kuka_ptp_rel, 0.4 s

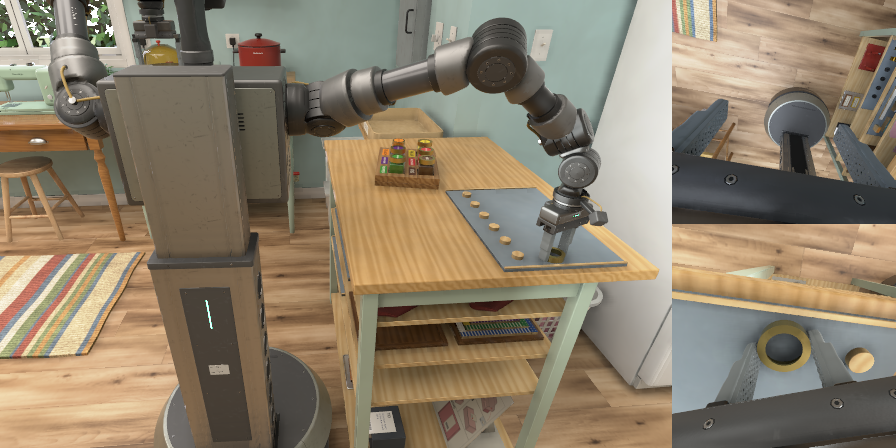R joints 48 130 -116 81 -32 33 30, -110 -783 863, 0 0 -100, -39 92 0, 50. L joints 145 16 -133 83 -77 54 142, 535 236 1181, 0 0 -100, 0 -100 0, 110. Torso joints 663. Base. Camera -893 -234 1390, 87 -5 -49, -6 -100 1

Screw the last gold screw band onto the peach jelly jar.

R: PTP_REL {A1 -1.98, A2 1.36, A3 2.20, A4 1.26, A5 -0.65, A6 0.64, A7 0.17}
R: GRIP(37.8)
L: PTP_REL {A1 -0.02, A2 0.15, A3 -0.05, A4 0.05, A5 0.04, A6 -0.06, A7 -0.06}
